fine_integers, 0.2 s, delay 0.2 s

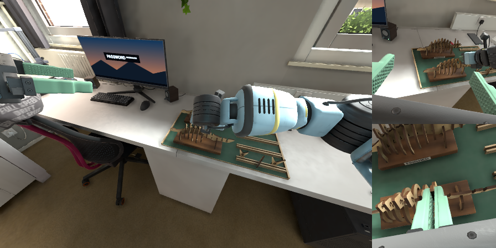R 617 -132 844, 60 -26 -76, -40 -92 0, 4. L 519 210 1083, 66 -66 -37, -71 -70 0, 110. Base. Camera 238 -7 1183, 76 -6 -65, -8 -100 0
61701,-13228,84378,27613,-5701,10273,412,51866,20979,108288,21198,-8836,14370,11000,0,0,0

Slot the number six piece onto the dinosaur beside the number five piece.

61842,-13314,82101,27790,-5735,9936,12,51861,20997,108272,21198,-8835,14371,11000,2,-1,0
